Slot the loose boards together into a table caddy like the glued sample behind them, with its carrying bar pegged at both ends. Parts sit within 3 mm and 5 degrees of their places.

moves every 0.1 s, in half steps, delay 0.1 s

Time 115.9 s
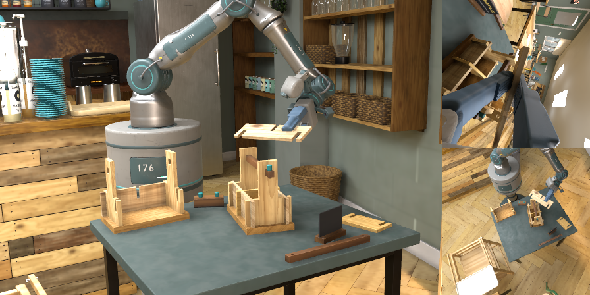C512 R541562601449538423474408472008e514467674

R387490458516546477500
R387494466514546476500
R391496472513544475500
R395498478511544474500
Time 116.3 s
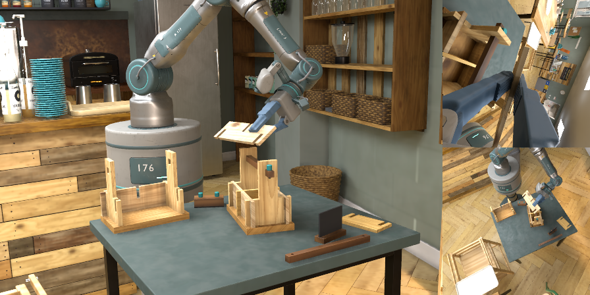C512 R517561591436556448449418474008e500458662

R398498484507546472500
R403496487505546471500
R408496492504544470500
R411494495503546472500
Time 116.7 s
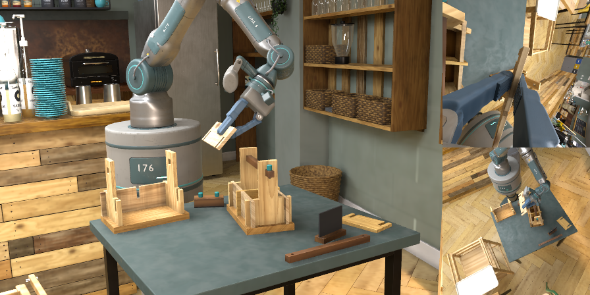C512 R495561586436572473428432490008e486451654

R411492498500546473500
R416490498497546471500
R419490502495546470500
R422488503494546472500
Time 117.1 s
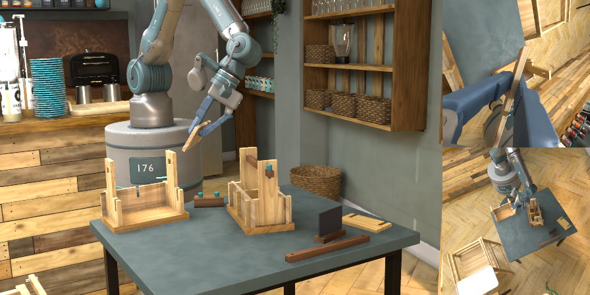C512 R477560585447584493416449517008e471445651

R423486502491544473500
R426486501488546474500
R425490502488546474500
R425496502486546475500
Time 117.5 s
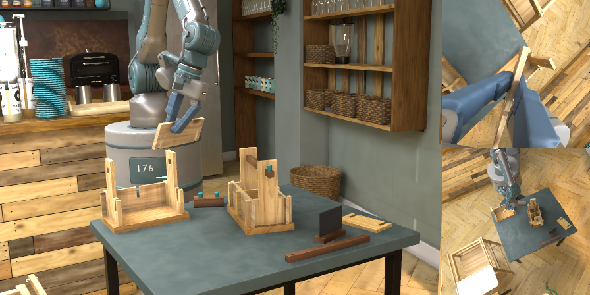C512 R461558585465594502418468548008e456439654

R425504502485546477500
R426516501482546478500
R432538502482542482500
R440562503485536486500
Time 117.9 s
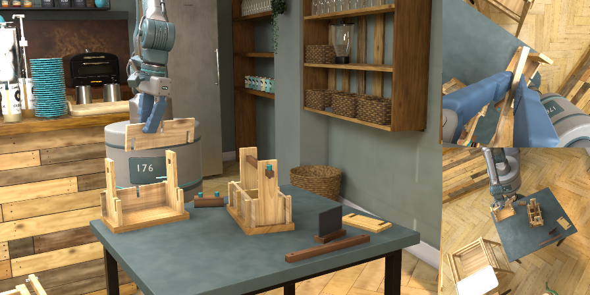C512 R446560585483599500436489576008e444435657

R462586505490524493500
R479598505495512497500
R492590507498504499500
R495572509
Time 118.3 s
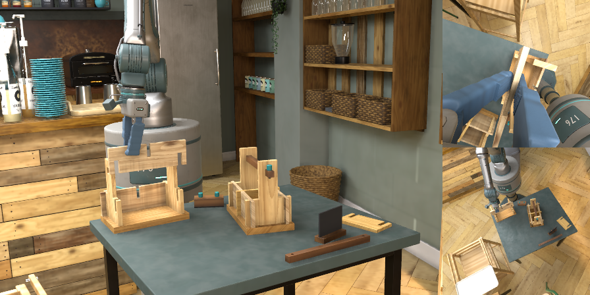C512 R437577586490599495451499587008e440439649

R499546506
R500526504
R501512503
hold
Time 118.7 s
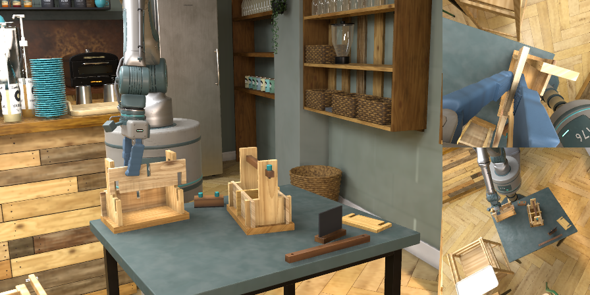C512 R436589586490599495452499588008e440444642

hold
hold
R501498503
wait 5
R501498503
hold
hold
R501498503
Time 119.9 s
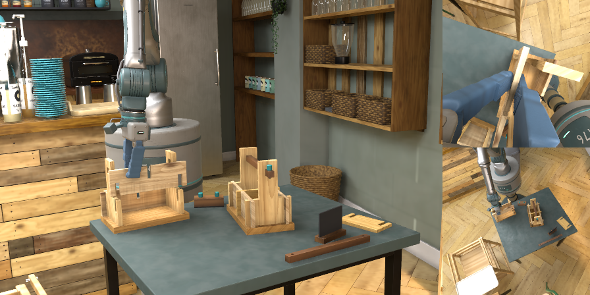C512 R436590587490599495452499588008e440445641

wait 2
R499500502
R496504503501500498500
R495506502
R495508502501498498500
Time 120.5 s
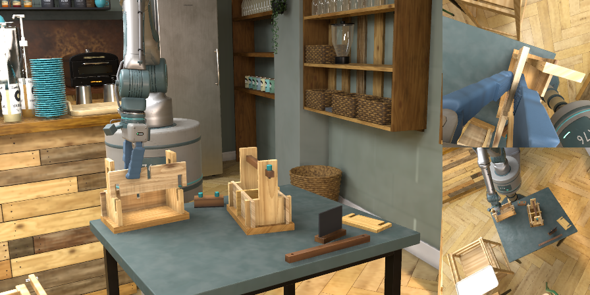C512 R436591587490599496452499588008e440445640

R498508504
R498508504
R499506502
R499504502
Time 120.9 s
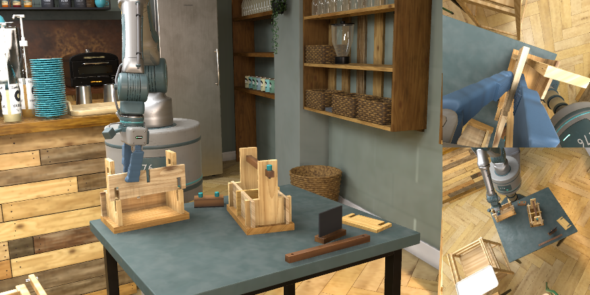C512 R435593587491599496451499587008e440446639

hold
R501498503
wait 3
R501508503
R501518503
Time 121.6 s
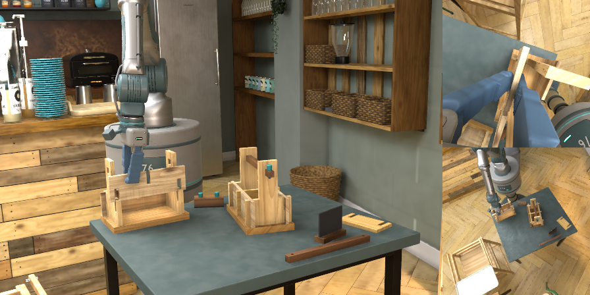C512 R436593587491599496451499587008e440447638

R500528500
R500530500
R499524502
R501514503
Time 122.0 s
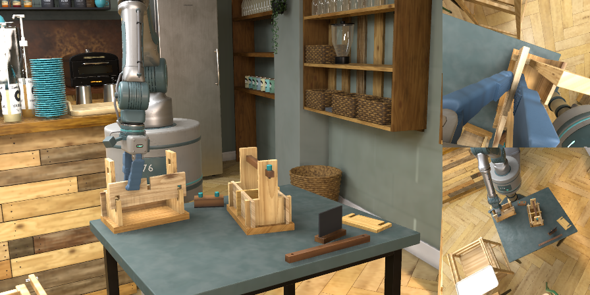C512 R436599587491599496451499587008e440450634

R500508504
R501506503
hold
hold
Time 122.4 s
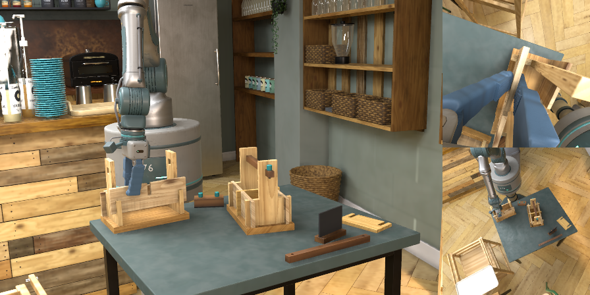C512 R436602587491599496451499587008e440452632

hold
R499504502
R499514502
R499522502
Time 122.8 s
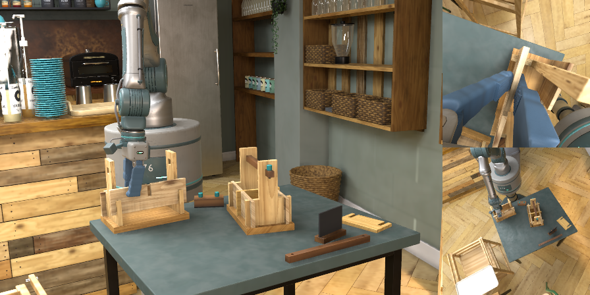C512 R436603587491599496451499587008e440452632

R501526503
R501524503
R501518503501502498500
R499512502
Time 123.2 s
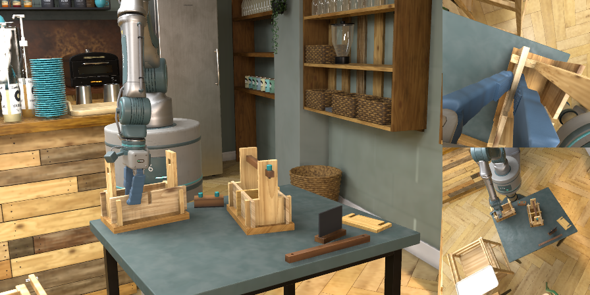C512 R436609587491600496451499587008e440456628

R499506502
hold
hold
hold
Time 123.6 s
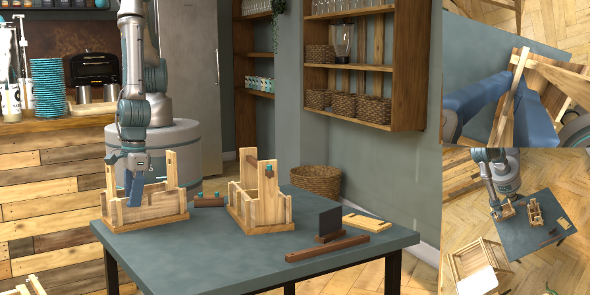C512 R436610587491600496452499587008e440457627

hold
R501500503500500500512
hold
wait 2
R499496502
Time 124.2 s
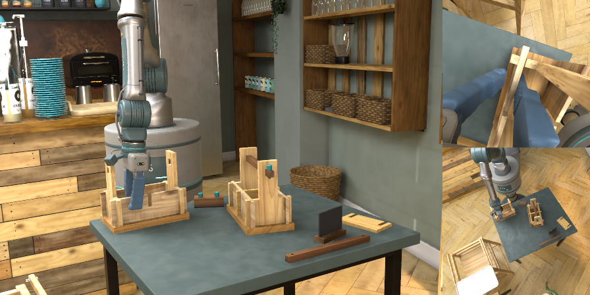C512 R436610587491600496451499587020e440458627

R498492504
R499484506
R503464508
R505442507500500500516
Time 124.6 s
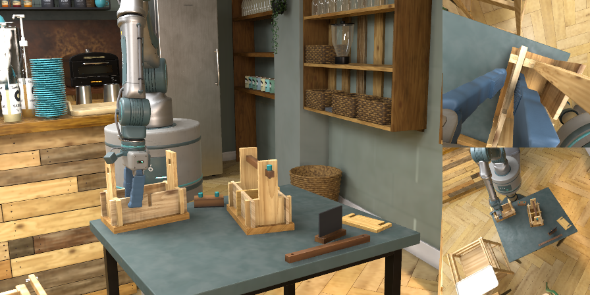C512 R435608587491600496452499587020e440457628

R511428505
R519426498500504500540
R537436480498510499540
R554448460499518497531
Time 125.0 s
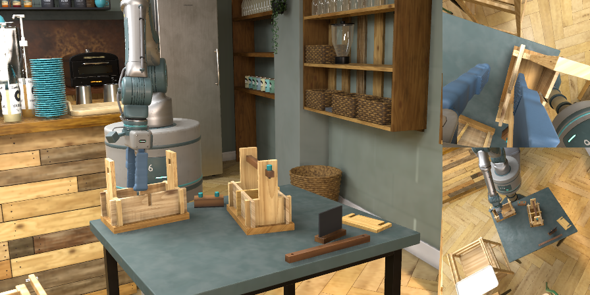C512 R439593587491600496453500588062e441448637

R573462445499524497500
R587468439497528496500
R596472443496530496500
R600472448496530494500
